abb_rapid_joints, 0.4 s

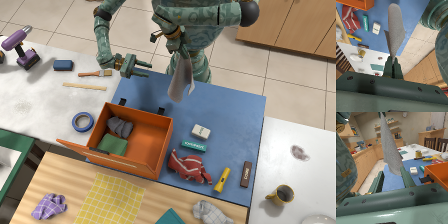R joints 18 44 -28 100 150 -74 -66, 391 -127 238, 0 100 -7, 100 0 -1, 45. L joints 119 6 -100 93 163 -136 44, 392 50 402, 0 42 -91, -100 0 0, 3. Torso joints 409. Base. Camera 1169 197 1368, -46 -14 -88, -25 97 -2
T_ROB_R: MoveAbsJ [17.7,43.9,-28.0,100.4,150.5,-74.4,-65.5], vmax, fine, tool0;
T_ROB_R: g_MoveTo 45.1;
T_ROB_L: MoveAbsJ [119.2,5.9,-99.9,92.9,162.9,-136.1,43.8], vmax, fine, tool0;
T_ROB_L: g_MoveTo 2.8;
Set_torso [409.3];
Set_base [0.0,0.0,0.0];

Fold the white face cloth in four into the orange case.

T_ROB_L: MoveAbsJ [119.2,5.8,-99.9,92.9,162.9,-136.2,43.8], vmax, fine, tool0;
T_ROB_L: g_MoveTo 0.0;
